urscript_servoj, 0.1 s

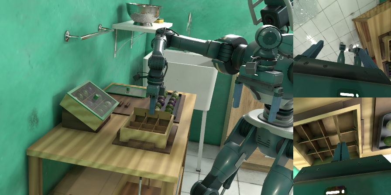R joints 104 59 -113 110 -87 77 -82, 427 -277 849, 0 0 -100, -76 -65 0, 2. L joints 111 45 -93 92 -74 101 -131, 476 223 1030, 0 0 -100, 0 -100 0, 110. Torso joints 315. Base. Camera 1286 724 1318, -61 -74 -30, -79 61 9
servoj([1.8099, 1.0328, -1.9760, 1.9224, -1.5202, 1.3444, -1.4258]) # right
rq_move(251) # right
servoj([1.9397, 0.7767, -1.6204, 1.6134, -1.2969, 1.7666, -2.2838]) # left
rq_move(0) # left
set_torso([0.315])
set_base([0.000, 0.000, 0.0000])

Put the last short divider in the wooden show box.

servoj([1.7970, 1.0309, -1.9802, 1.9208, -1.5317, 1.3319, -1.4232]) # right
rq_move(255) # right
set_base([0.000, 0.000, -0.0001])
